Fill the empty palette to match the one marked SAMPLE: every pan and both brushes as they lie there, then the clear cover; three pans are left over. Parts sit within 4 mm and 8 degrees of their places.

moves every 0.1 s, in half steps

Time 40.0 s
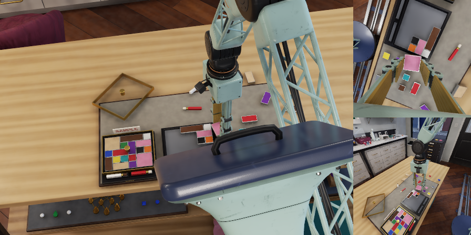C553 R506856502497600492470507595051e529671451

R440510425511532494500
R450512437509528495500
R465514458504520499500
R480514476502510500500
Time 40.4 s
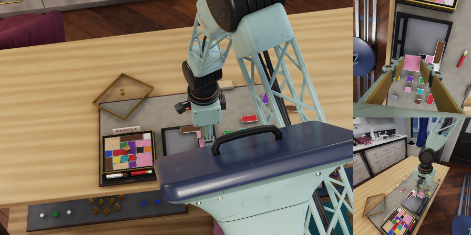C553 R496858489500600500490500599051e518667443

R493508491
hold
R500500500
hold
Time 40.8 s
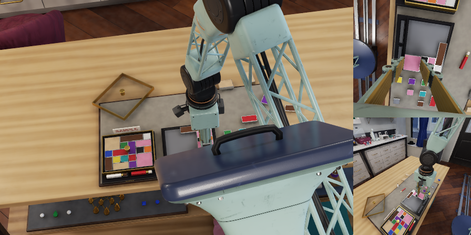C553 R495859488500600500491500600051e517668443

hold
hold
R500506498
R500512498
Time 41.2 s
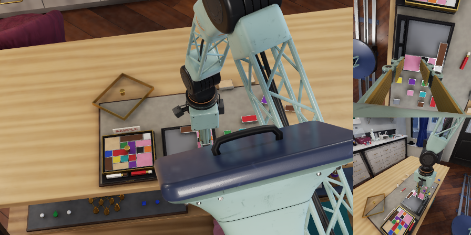C553 R495860487500600500491500600051e517668443

R500516498
R500512500
R502506502
R504502503
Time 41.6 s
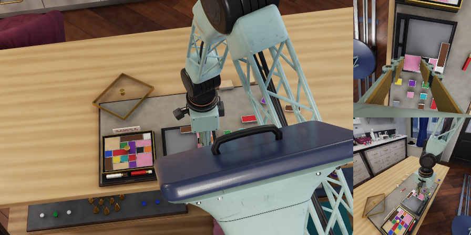C553 R495862487500600500491500600051e516670444

R506500501
R504500501500500500515
R502500500500500500506
hold
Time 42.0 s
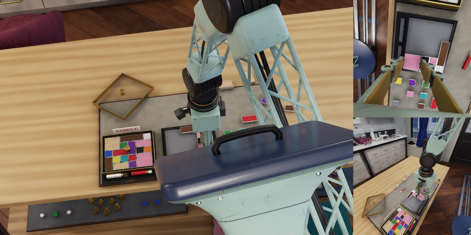C553 R496862488500600500491500600055e517670445

hold
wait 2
R503490505
R510478512
R530472529500492500500
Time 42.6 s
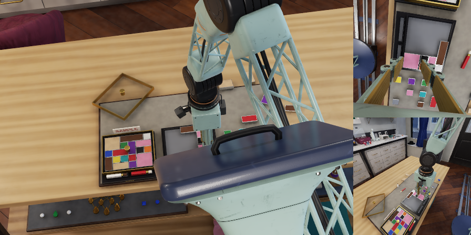C553 R497860488500600500491500600057e518668444

R549476549500482500479
R566484564498470500500
R573488571498460500500
R578492576500454500500
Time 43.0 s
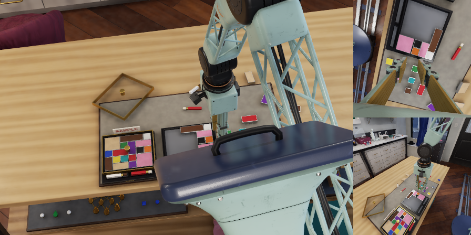C553 R507856498500600499475500597036e529668448

R578496576502454498500
R578498576502454498500
R576500578502454498500
R576502578502456498500
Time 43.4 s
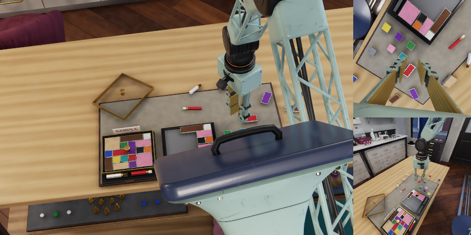C553 R525856516499600499441501581036e541672455

R577506576504456499500
R577510576505454497500
R577512576505454497500
R568518568502458498500
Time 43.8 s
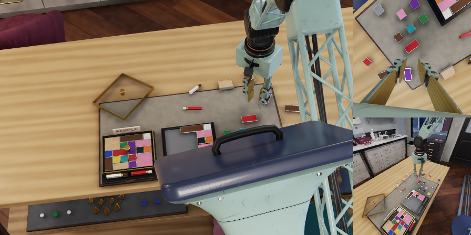C553 R540857532499600499418500558036e551678463

R555522556502462498500
R537524535504474499500
R519520519505486497500
R507512505
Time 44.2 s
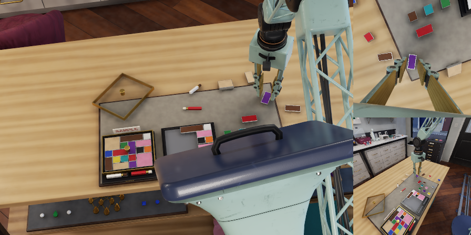C553 R549861540499600499408500540036e557684468

hold
hold
hold
R498508500
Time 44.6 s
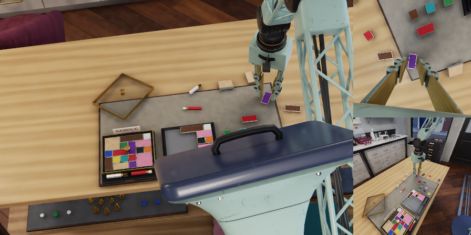C553 R549862540500600500408500540036e556684468

R498516498
R498518498
R498514498
R500508500
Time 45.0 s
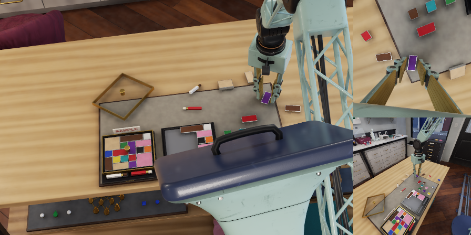C553 R549865540500600500408500540036e556686469

hold
hold
R500498500500500500486
hold
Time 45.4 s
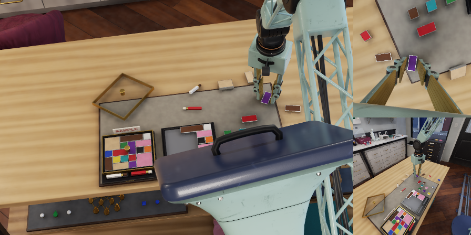C553 R549866540500600500408500540036e556686470

hold
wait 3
R500502500500500500496
hold
hold
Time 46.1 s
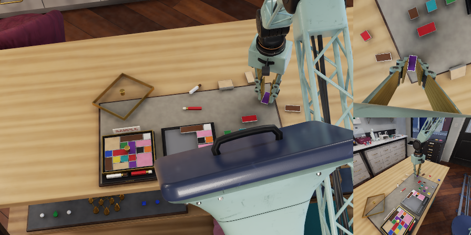C553 R549866540500600500408500540025e556686470

R496490497
R487478494
R465468478500496500500
R441470464500492500500
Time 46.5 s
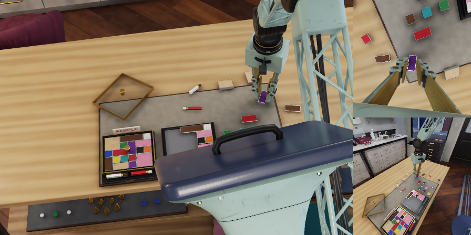C553 R546862538500600500408500539025e554683467

R421476450500486500500
R412478445498480500500
R409484440496478499500
R407488440496478501500
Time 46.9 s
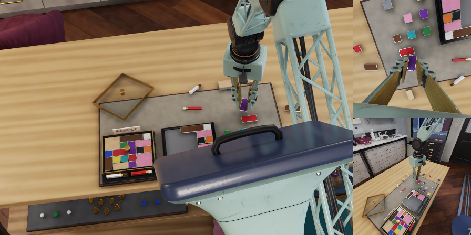C553 R526857526501600501403501526025e542676460

R406490442498478502500
R407494440497478504500
R407496440497478504500
R407498440498478502500
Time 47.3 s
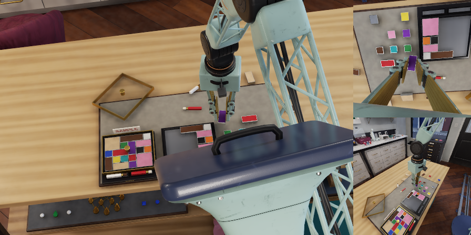C553 R507856513501600501401501510025e530673453

R406500442498478502500
R408504442498478502500
R420510448498480502500
R432512456497482504500
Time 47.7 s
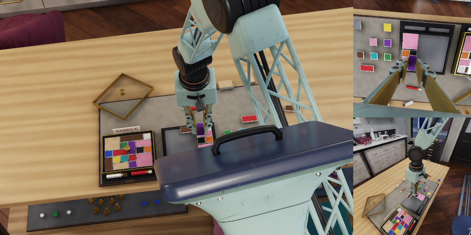C553 R489857502502600501400502495025e517671446

R454516470497488504500
R474516484497494504500
R491512494
hold
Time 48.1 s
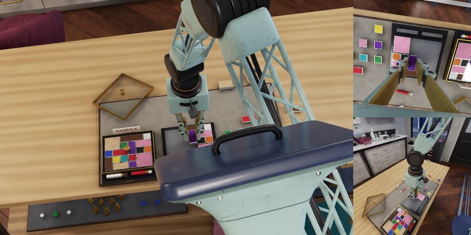C553 R484860499500600500400500491025e512673446

hold
R500498500
hold
hold
R498506498
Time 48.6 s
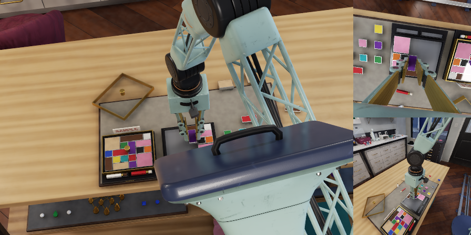C553 R484859499500600500400500491025e513673446

R498512498
R498516498
R500512500
R503508505
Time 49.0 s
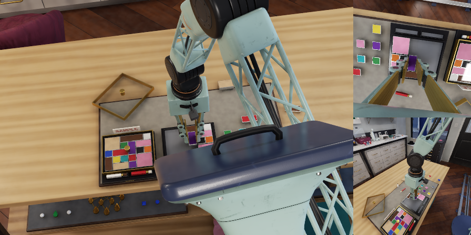C553 R484862498500600500400500491025e512675447

R505506507
R505504507
R503502505500500500514
R502500502500500500506
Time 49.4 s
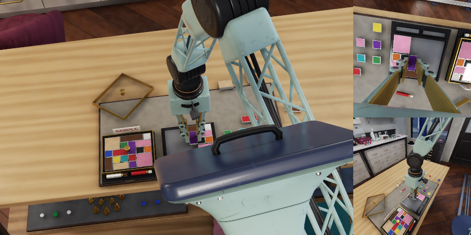C553 R485863500500600500400500491025e512675448

hold
hold
hold
hold
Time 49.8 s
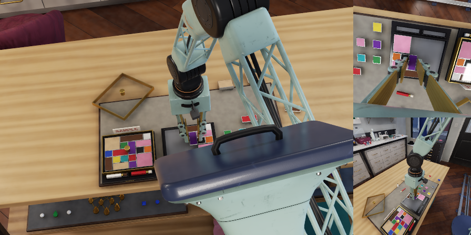C553 R485863500500600500400500491031e512675448

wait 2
R504488501
R514476502500500500505
R539468507
R565472511
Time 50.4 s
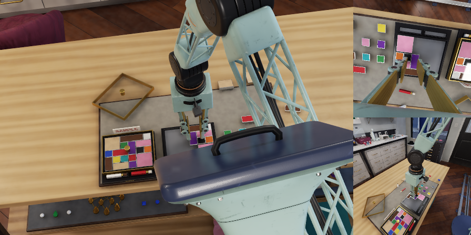C553 R488859500500600500400500491034e515672447

R589482515
R601496517
R595512516
R577522513
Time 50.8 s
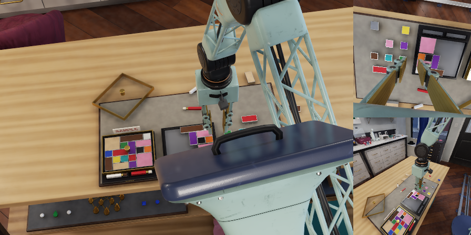C553 R507857503499600500400499491036e528670450

R545526508
R522524504
R506516501
hold
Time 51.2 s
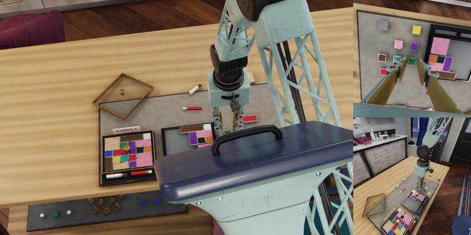C553 R514862505499600500400499491036e532672453

hold
hold
hold
R500508498
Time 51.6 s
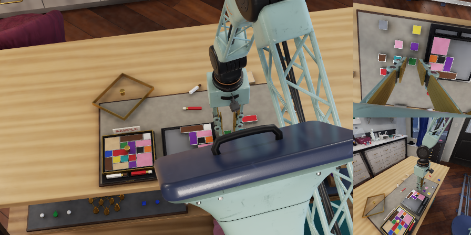C553 R514862505500600500400500491036e531673453

R498516498500498500500
R498518500
R500514500
R500508500
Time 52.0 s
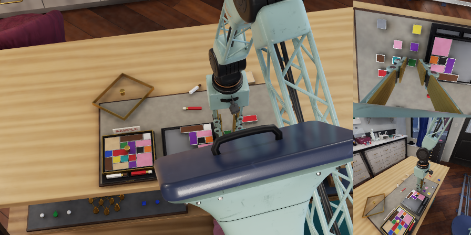C553 R514865504500600500400500490036e530675455

hold
hold
R500500498500500500486
hold
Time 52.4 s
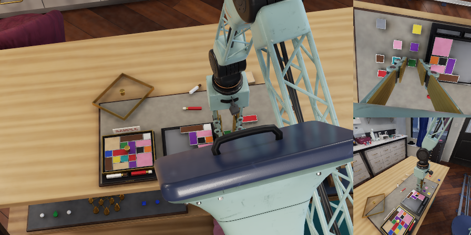C553 R513866504500600500400500490035e530675455

hold
hold
hold
R500500502500500500496
hold
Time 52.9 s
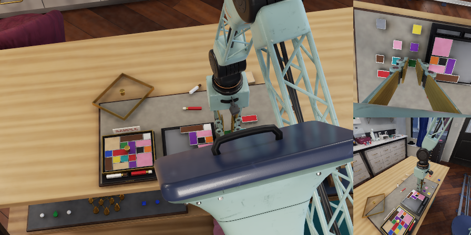C553 R513866504500600500400500490025e530675455

hold
hold
R498488498
R492476499
R472462497
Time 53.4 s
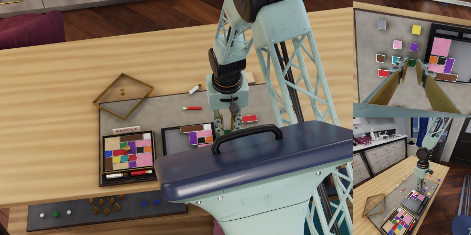C553 R513863504500600500400500491025e530673454

R448460497
R422464493
R408474493
R400488493500500500500
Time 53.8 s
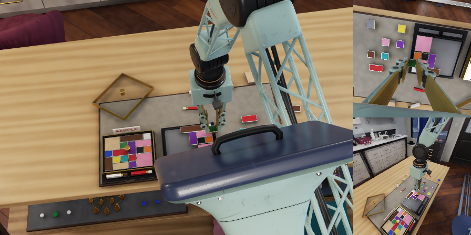C553 R499856503501600500400501491025e522670448

R400496493
R412508493
R428514496
R454520496
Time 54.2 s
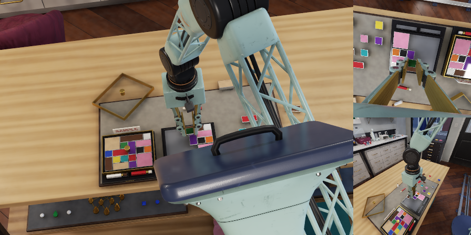C553 R481857502502600500400502491025e511674445

R476518498
R492512499
hold
hold
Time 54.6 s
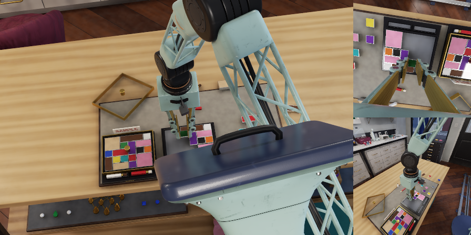C553 R477859502500600500400500491025e509676446

R502500500500502500500
hold
hold
R498506498
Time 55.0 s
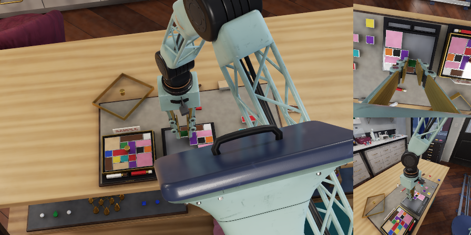C553 R478859502500600500400500491025e509675446

R498512498
R498516498
R500512500
R503508505
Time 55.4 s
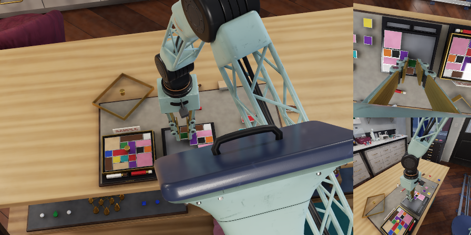C553 R477862501500600500400500491025e508677447

R507504507
R507502507
R505500505500500500515
R502500502500500500506
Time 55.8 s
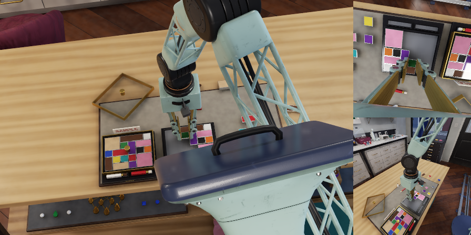C553 R478863502500600500400500491025e509678448

hold
hold
hold
hold
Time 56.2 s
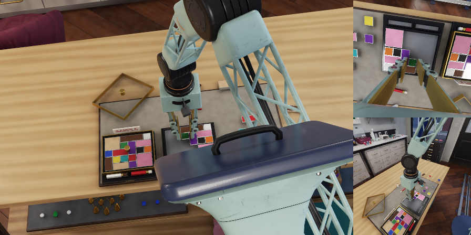C553 R478863503500600500400500491031e509678448

hold
hold
R505490505
R511480516500500500531
R525474543498500500500
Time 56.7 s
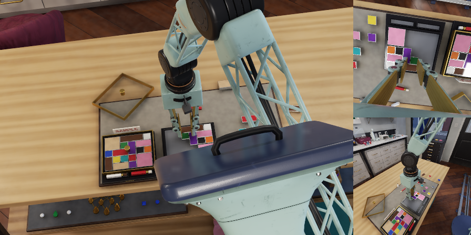C553 R480860505500600500400500491031e510677448

R537480567494500499500
R550486589488500500500
R557490597484500499500
R560496601482500499500
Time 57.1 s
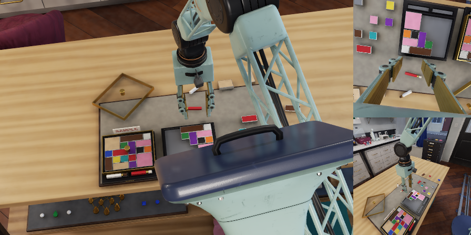C553 R489857520500600492400500491062e518682457

R560502603482498499500
R562504604484498497500
R562508604484498497500
R560512601484500497500
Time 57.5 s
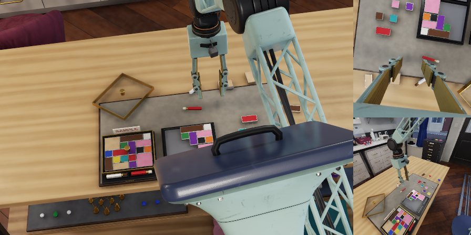C553 R503857543502597477401499490062e527699472

R560518599486500500500
R554522588486500500500
R545526572488498498500
R529528547
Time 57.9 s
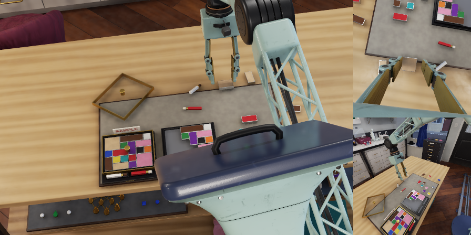C553 R513861560502594466401499489062e534723486

R516526523498500498500
R507514507
hold
hold
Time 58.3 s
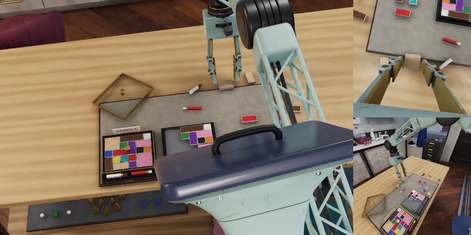C553 R514863562503594466401499490062e535730488

hold
R498508498500498500500
R499514496498498498500
R499518494
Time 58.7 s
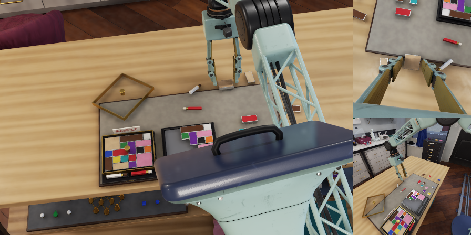C553 R514865561504594466401500489062e535730488

R499516496
R501508496
hold
hold
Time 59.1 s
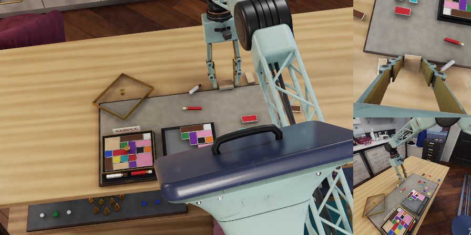C553 R514867561504594466401500489062e534731489

R500498502500500500486
R500500500
hold
hold
hold
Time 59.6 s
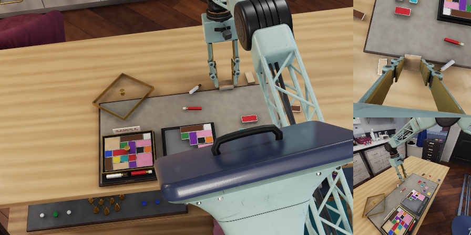C553 R514867561504594466401500489051e534731489

R500500500500500500496
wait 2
R498488500
R493476495
R478466474504500501500
R460468451506500501500
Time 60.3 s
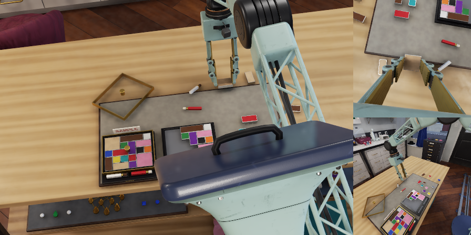C553 R512863559504594466401500489051e534726487

R445470432510500500500
R436474422512500500500
R435480416514502500500
R433484416514502502500
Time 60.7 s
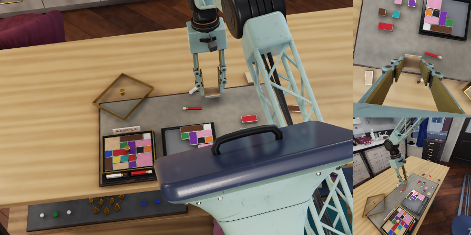C553 R500858544504597475401501489051e526705475

R433486418514502502500
R433488418512500502500
R433492418512500502500
R433496418512502502500
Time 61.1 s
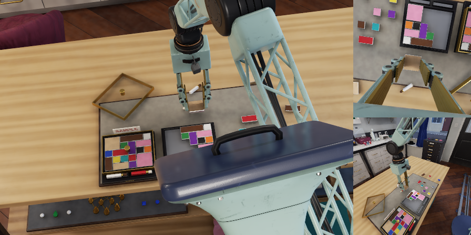C553 R486856526502599486400501490051e517689461

R433498416512502502500
R435500418512500502500
R441506427512500504500
R451510439512502504500
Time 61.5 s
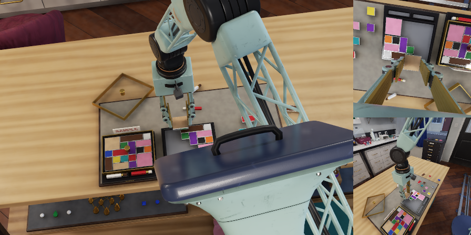C553 R473857510501600497400501491051e508679449

R468514458
R482514477502500502500
R493510493
hold
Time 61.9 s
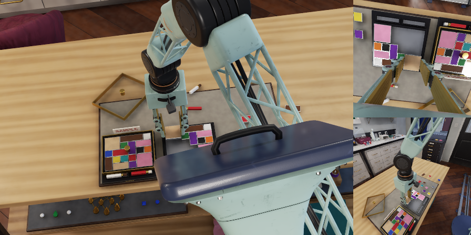C553 R468860504500600500400500492051e504678446

hold
hold
R498506500
R498512500
